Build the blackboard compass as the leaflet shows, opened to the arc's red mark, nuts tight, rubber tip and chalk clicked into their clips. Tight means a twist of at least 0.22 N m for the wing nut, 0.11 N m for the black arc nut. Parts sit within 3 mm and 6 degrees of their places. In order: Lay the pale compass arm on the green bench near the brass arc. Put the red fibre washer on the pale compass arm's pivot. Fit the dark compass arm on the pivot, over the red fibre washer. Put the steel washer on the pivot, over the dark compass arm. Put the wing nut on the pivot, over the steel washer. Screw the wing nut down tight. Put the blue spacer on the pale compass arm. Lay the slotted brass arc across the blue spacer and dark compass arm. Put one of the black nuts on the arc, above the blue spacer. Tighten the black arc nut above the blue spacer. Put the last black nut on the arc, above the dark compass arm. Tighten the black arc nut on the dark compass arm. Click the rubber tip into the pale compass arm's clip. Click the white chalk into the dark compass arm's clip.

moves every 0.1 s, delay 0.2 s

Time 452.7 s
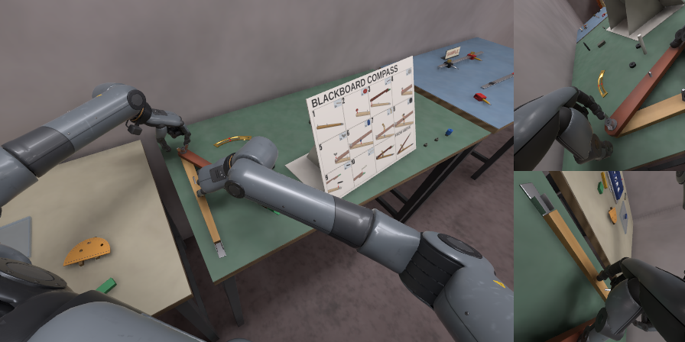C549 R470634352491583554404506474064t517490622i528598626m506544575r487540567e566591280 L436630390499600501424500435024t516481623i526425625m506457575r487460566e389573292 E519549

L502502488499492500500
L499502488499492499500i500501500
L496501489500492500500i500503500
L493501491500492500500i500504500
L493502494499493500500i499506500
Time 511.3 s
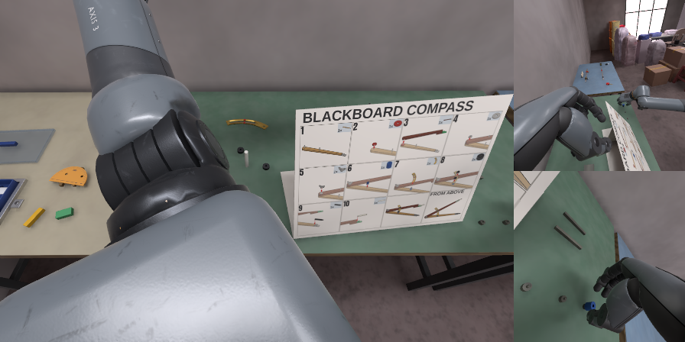C556 R660628305535593488537498593032t517523624i526571625m506571624r487540567e594583209 L555526350513587451403500475015t517476624i525432625m506456575r487460567e449529347 E560556

R503503499i500499500m500499500
R506507499t500501500i500498500m500498500
R509511499t500504500m500499500
R510513499t500503500i500498500m500499500
R508513499500499499500t500503500m500499500
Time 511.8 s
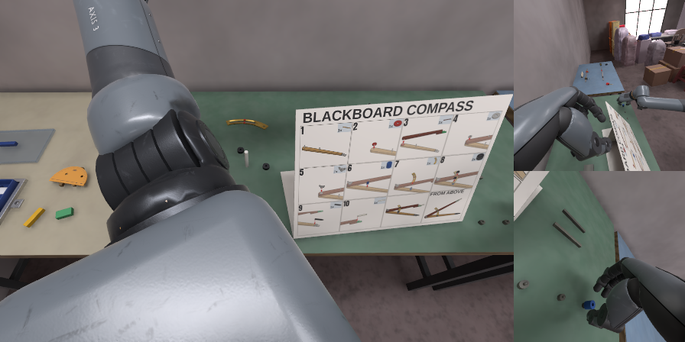C556 R662630305535593488537498593030t517523624i526570625m506570624r487540567e594582211 L555526350513586451403500475015t517476624i525432625m506456575r487460567e449529347 E560556

R504511499t501506498i500497499m500496499r500500498
R501508499t500501500i500499500m500500501r500500501
R500505500t500504499i500498500m500499500r500500499
Rt500507499i500496500m500497499r500500497
Rt500497501i500500501m500499500r500500501
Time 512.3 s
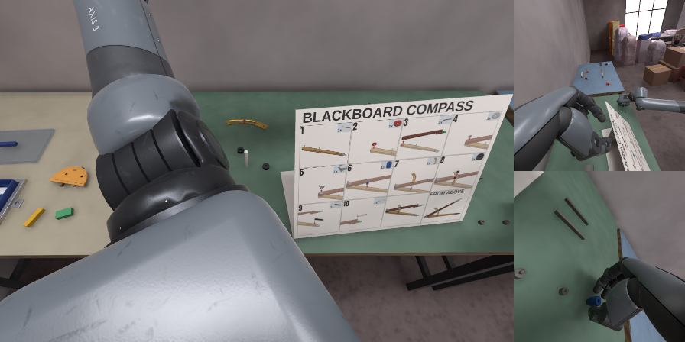C556 R665635305536592488536498593023t517528623i525567624m506568625r487540566e593583213 L555526350513586451403500475015t517476624i525432625m506456575r487460567e449529347 E560556

Rt500498501i500499500m500498500r500500502
R500500499t500501501i500495500m500497501r500500502
Rm500496500
Rt500505500i500495500m500495500
Rt500504500i500495500m500495500
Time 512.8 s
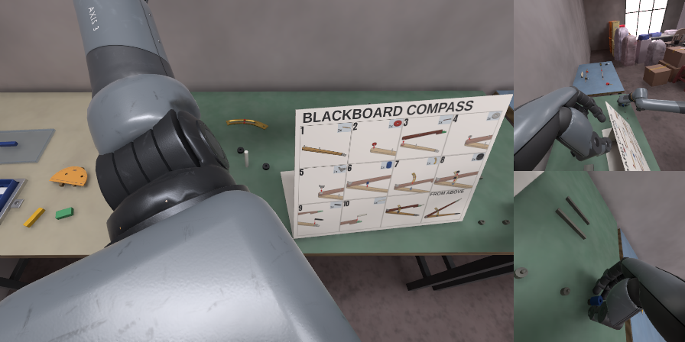C556 R665636305536592488536498593016t517531624i525563625m506564625r487540567e593583213 L555526350513586451403500475015t517476624i525432625m506456575r487460567e449529347 E560556

Rt500499500i500499500m500495500
Rt500499500m500495500
Rm500495500
Rm500495500
Rt500502500i500499500m500499500
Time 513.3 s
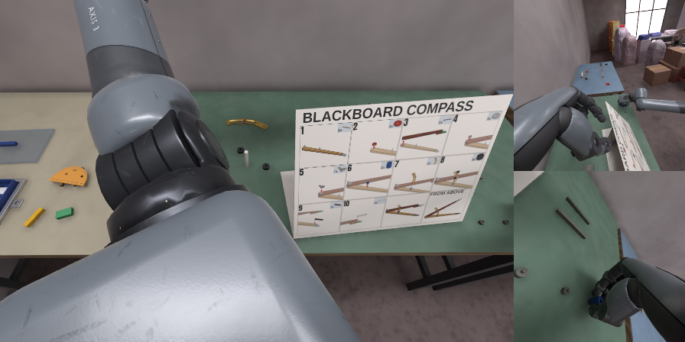C556 R665636305536592488536498593011t517531624i525560625m506557625r487540567e593583213 L555526350513586451403500475015t517476624i525432625m506456575r487460567e449529347 E560556

Rt501507498i500497499m500499499r500500499
Rt501510497i500496499m500498498r500500497
Ri500496499m500497498
R500498500t500509498i500495499m500496498r500500497
R500495500t500508498i500494498r500500497
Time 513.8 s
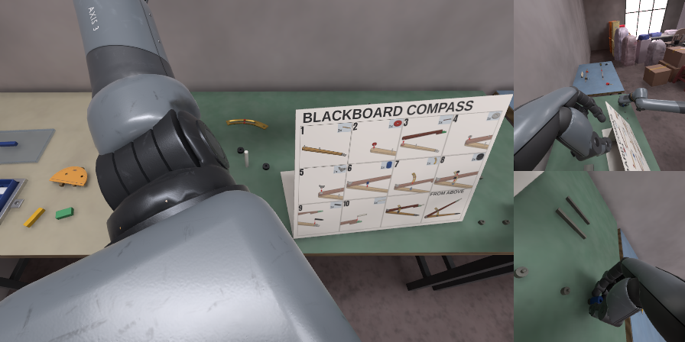C556 R665636305536592488536498593007t517534623i525560625m506556624r487540565e593583213 L555526350513586451403500475015t517476624i525432625m506456575r487460567e449529347 E560556

R500489500r500500497
R500485500r500500497
R500485500
R500487500r500501497
R500492500
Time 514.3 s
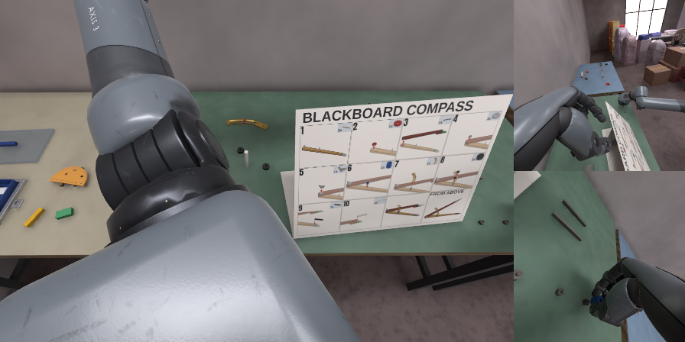C556 R665632305536592488536498593007t517534623i525559625m506556624r487540561e593582212 L555526350513586451403500475015t517476624i525432625m506456575r487460567e449529347 E560556

hold
Rr500501499
hold
R500499500
R500497500
R500494499
R497488495
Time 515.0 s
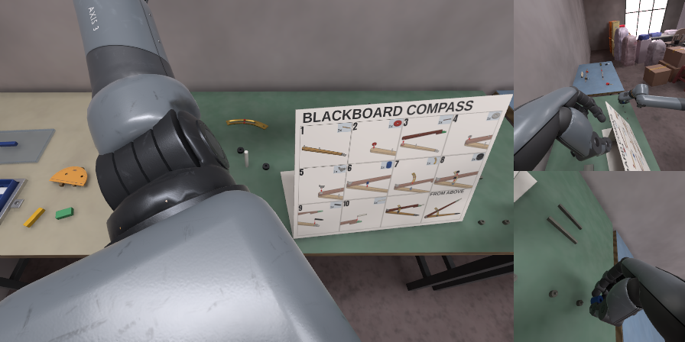C556 R665628305536592488536498593007t517534623i525559625m506556624r487542557e594581211 L555526350513586451403500475015t517476624i525432625m506456575r487460567e449529347 E560556

R492483491
R487477484
R481473478e508501467
R476469472t501510497m500495497r500501499
R473468468500501501500t501511496i500494498m500494497
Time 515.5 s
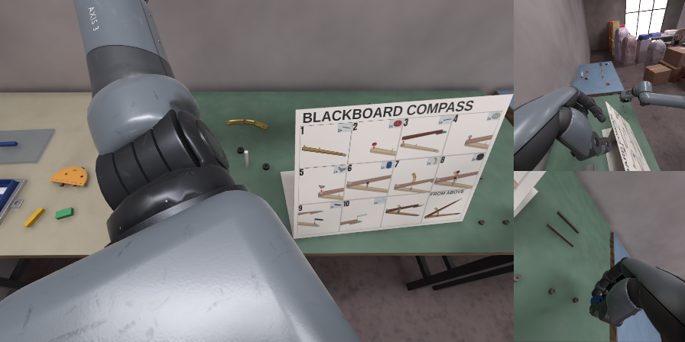C556 R662621301536592488536498593007t517534623i525559625m506556624r487542557e596582205 L555526350513586451403500475015t517476624i525432625m506456575r487460567e449529347 E560556

R471467466t501512496
R470467466i499493498
R470467465
R470467465
R471468466
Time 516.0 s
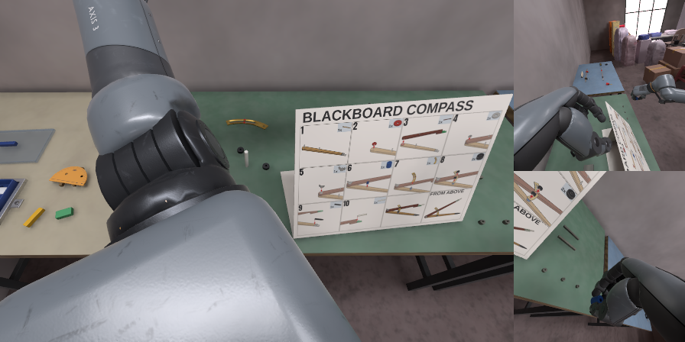C556 R647603284536592489537497593006t517534623i525559625m506555624r486543556e598582184 L555526350513586451403500475015t517476624i525432625m506456575r487460567e449529347 E560556

R472469467
R475472471
R479477476e499491480
R485484483
R491490489
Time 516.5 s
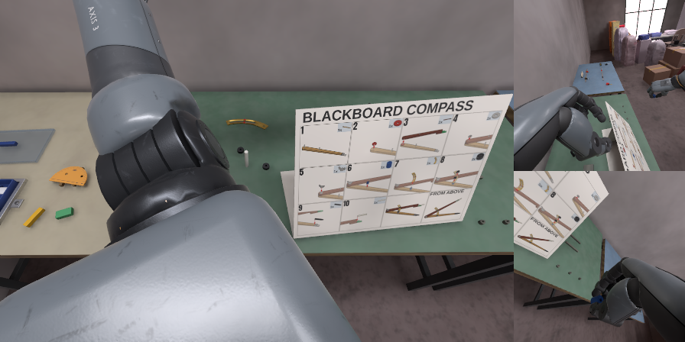C556 R631585266537592489537497593006t517534623i525559625m506555624r486543556e597578167 L555526350513586451403500475015t517476624i525432625m506456575r487460567e449529347 E560556

R496495495t501509498i500494498m500496499
Rt501507498i500495498m500497499
hold
hold
hold
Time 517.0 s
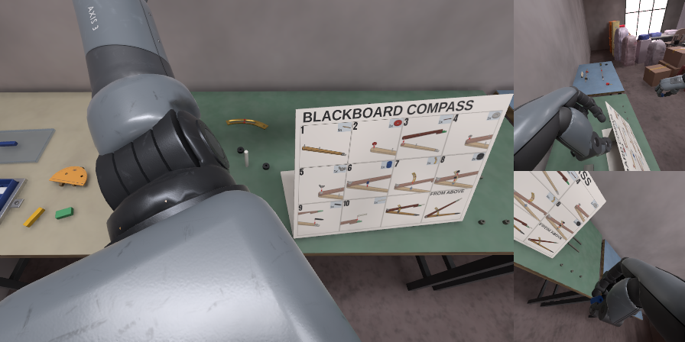C556 R628581262536593488537498593007t517534623i525559625m506555624r486543556e596577165 L555526350513586451403500475015t517476624i525432625m506456575r487460567e449529347 E560556

B494500498
B485500496
B474500493
R496497497 B464500491
B454501488
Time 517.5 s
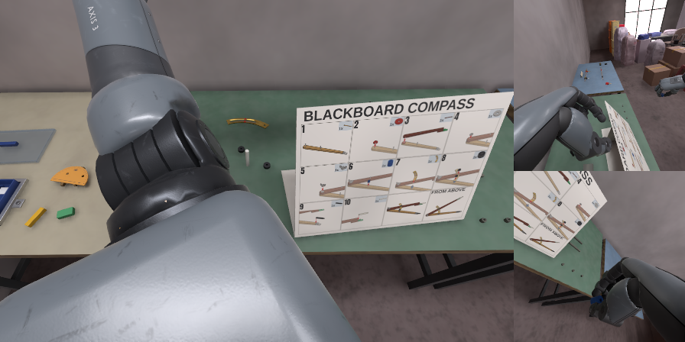C557 R627582261535593488537498593007t517534623i525559624m506555624r486543556e594577163 L555527350512586451403500475015t517476624i525432625m506456575r487460567e447529345 E560556

B446501486
B440501486
B437501486
B434501484
B433501483
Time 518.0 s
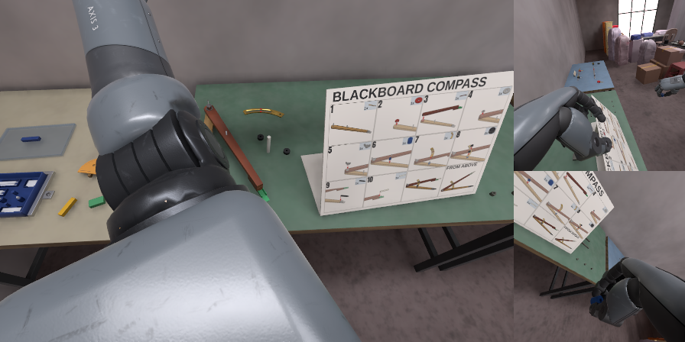C556 R627581261536593488537498593007t517534623i525559624m506555624r486543556e593577162 L555526350513586451403500475015t517476624i525432625m506456575r487460567e447529345 E560556

B434501484
B437501485
B442501486
B449501488
B457500490
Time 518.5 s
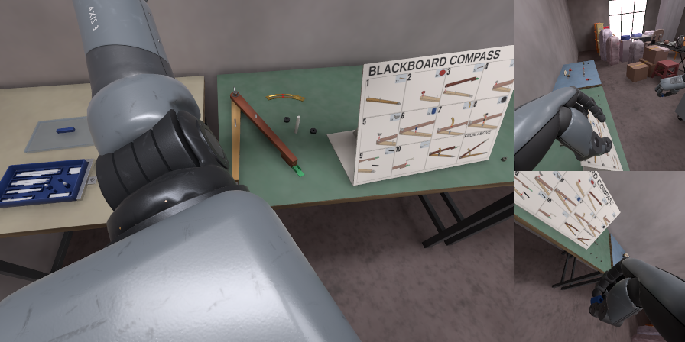C556 R628581262536593488537498593007t517534623i525559624m506555624r486543556e597577165 L555526350513587452403500475015t517476624i525432625m506456575r487460567e450529347 E560556

B465500493
B475500494
B487500495
B496500500
B500500507
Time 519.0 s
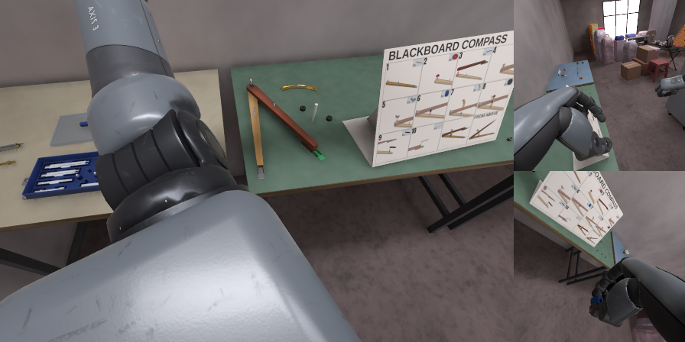C556 R628581262536592488537498593007t517534623i525559624m506555624r486543556e597577165 L555526350513587452403500475015t517476624i525432625m506456575r487460567e450529347 E560556

B501500517
B501500529
R497498501 L496499500 B500500539
B499500548
R500500501500499500500 L499500501 B500500555
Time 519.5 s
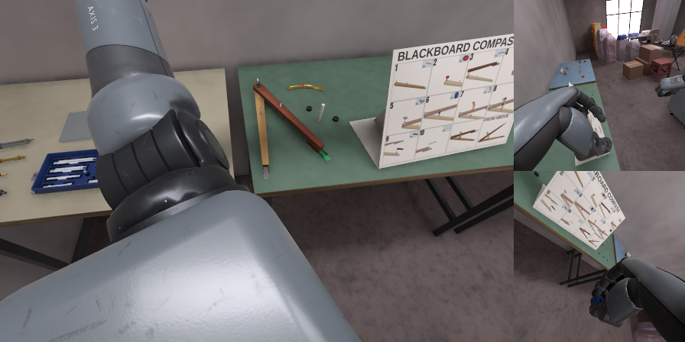C556 R627581262536593488537498593007t517534623i525559624m506555624r486543556e597577167 L555526350513587452403500475015t517476624i525432625m506456575r487460567e447529346 E560556

B500500561
R500500500 B500500567
L499500500 B500500572
R498499501 B500500577
B500500580
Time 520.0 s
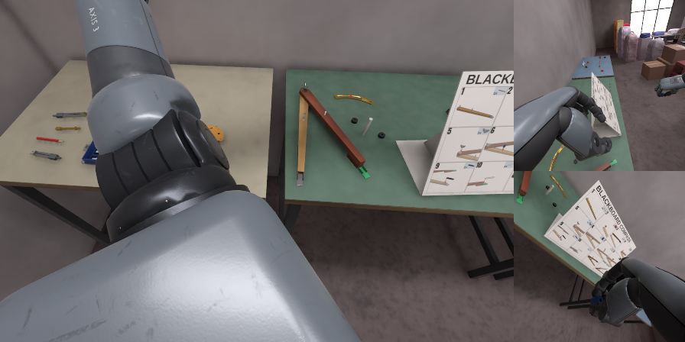C556 R627581262536593488536498593007t517534623i525559624m506555624r486543556e596577165 L555526350513586451403500475015t517476624i525432625m506456575r487460567e449529347 E560556

B500500583
B500500583
B500500581
L499499500 B500500579
B500500576
